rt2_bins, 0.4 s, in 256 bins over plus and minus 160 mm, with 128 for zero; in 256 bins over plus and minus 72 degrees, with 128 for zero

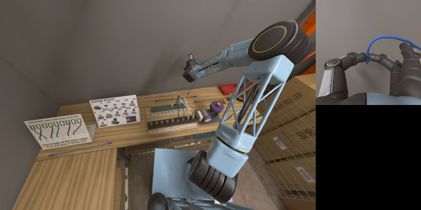R 937 -66 483, 96 -25 -11, -22 -46 -86, 5, tips 0 -17 159, 30 94 176, 0 11 161, -30 94 177. Base. Head 3 53. Camera 14 207 1004, 60 3 -80, 5 -100 0

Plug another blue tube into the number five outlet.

0 134 83 128 128 128 128 255 128 125 130 128 127 128 128 133 132 128 127 128 128 128 128 128 128
